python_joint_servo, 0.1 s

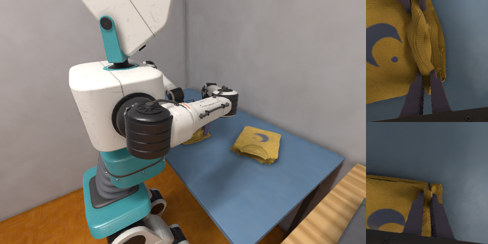R joints 82 -13 -98 49 -87 81 71, 474 111 21, -9 3 -100, -16 -99 -2, 13. L joints 85 40 -106 128 -110 77 82, 340 132 22, 9 -1 -100, -16 -99 -1, 12. Torso joints 331. Base. Camera -33 -520 555, 43 75 -50, 85 -52 -4
right.servo_j([1.427, -0.232, -1.709, 0.848, -1.514, 1.410, 1.241])
right.gripper.move(0.013)
left.servo_j([1.480, 0.699, -1.843, 2.234, -1.927, 1.352, 1.430])
left.gripper.move(0.012)
torso.move(0.331)
base.move(0.000, 0.000, 0.000)

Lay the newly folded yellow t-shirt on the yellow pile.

right.servo_j([1.440, -0.226, -1.703, 0.861, -1.508, 1.424, 1.249])
right.gripper.move(0.007)
left.servo_j([1.492, 0.703, -1.832, 2.235, -1.898, 1.364, 1.419])
left.gripper.move(0.008)
